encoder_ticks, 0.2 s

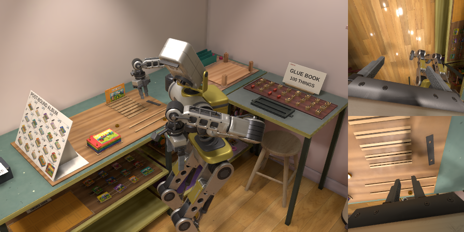R joints 90 128 -89 121 -82 98 -127, 142 -497 121, -11 14 -98, -86 -51 3, 29. L joints 22 117 7 115 127 -104 26, 272 377 329, 0 0 -100, 0 -100 0, 110. Torso joints 369. Base. Camera 643 1358 1185, -30 -79 -54, -93 36 -1
3074,3504,1034,3420,1109,3167,598,29,2296,3384,2122,3362,3493,870,2347,110,369,0,0,2048

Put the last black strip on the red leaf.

3074,3502,1034,3420,1109,3167,599,29,2299,3383,2121,3363,3492,869,2347,110,368,0,0,1997
